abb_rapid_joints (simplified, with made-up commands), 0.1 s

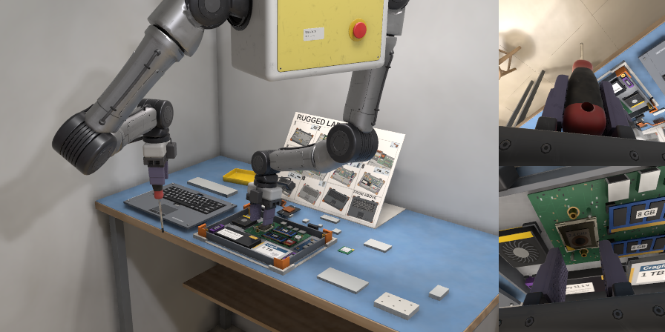R joints -5 -10 -12 75 -1 -73 81, 322 -58 45, -5 15 -99, -94 -35 0, 38. L joints 1 46 -38 122 35 -91 106, 301 260 245, 0 0 -100, 84 -54 0, 31. Torso joints 655. Base. Camera -1155 753 829, 83 -43 -34, -47 -88 -1
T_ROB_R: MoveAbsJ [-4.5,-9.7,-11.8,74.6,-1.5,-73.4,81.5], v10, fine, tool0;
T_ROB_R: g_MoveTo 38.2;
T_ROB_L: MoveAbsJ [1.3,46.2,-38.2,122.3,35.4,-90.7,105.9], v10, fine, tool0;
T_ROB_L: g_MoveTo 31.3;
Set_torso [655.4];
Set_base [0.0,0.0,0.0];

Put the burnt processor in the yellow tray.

T_ROB_R: MoveAbsJ [-3.7,-9.6,-11.8,71.6,-1.6,-70.9,81.2], v150, fine, tool0;
T_ROB_L: MoveAbsJ [1.3,46.2,-38.1,122.4,35.4,-90.7,106.0], v10, fine, tool0;
T_ROB_L: g_MoveTo 22.2;
